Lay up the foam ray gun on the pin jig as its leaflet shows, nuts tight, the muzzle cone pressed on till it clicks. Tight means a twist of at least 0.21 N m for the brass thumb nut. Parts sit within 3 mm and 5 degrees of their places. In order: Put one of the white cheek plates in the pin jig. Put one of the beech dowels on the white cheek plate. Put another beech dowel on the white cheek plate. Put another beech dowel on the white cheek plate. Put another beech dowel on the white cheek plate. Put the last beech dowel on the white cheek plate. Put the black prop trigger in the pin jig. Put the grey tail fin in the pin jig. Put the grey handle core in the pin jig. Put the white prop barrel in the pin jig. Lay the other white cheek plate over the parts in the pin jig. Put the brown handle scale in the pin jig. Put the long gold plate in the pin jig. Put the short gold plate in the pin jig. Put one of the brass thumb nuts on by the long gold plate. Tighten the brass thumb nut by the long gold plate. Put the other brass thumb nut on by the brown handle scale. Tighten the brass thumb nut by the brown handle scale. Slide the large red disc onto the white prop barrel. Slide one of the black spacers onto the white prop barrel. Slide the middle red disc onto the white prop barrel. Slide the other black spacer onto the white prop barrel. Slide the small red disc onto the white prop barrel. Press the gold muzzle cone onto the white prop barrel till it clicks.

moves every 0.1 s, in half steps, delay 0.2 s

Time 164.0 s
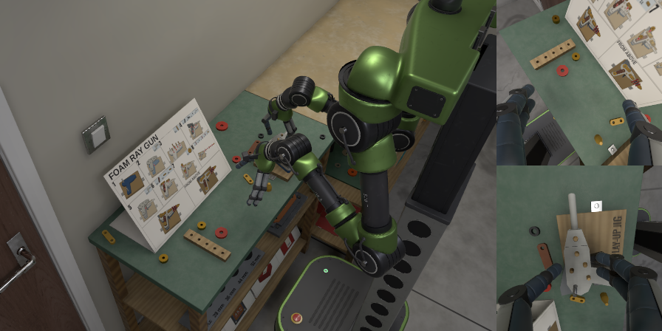C547 R536796562501600498585498447049t500466645i512533647m488532647e631765536 L502780487458590489460492592126t500574646i512427646m488427646e592759421

L390502398525444486500
L395500390524448488500
L403494383524450492500
L412490379523454496500
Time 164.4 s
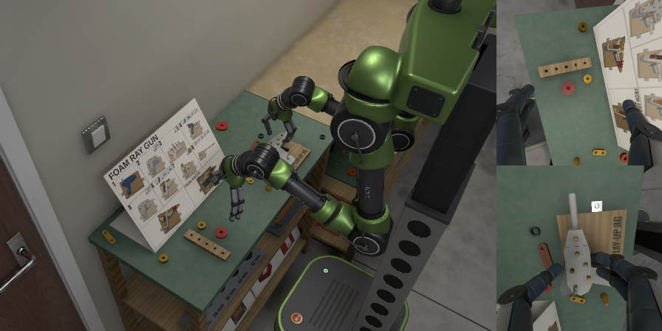C547 R536796562501600498585498447049t500466645i512533647m488532647e631765536 L484781470472596492431485571126t500574646i512427646m488427646e588763437

L420484378520458500500
L429480382518462501500
L443480397518470501500
L458482417516478501500
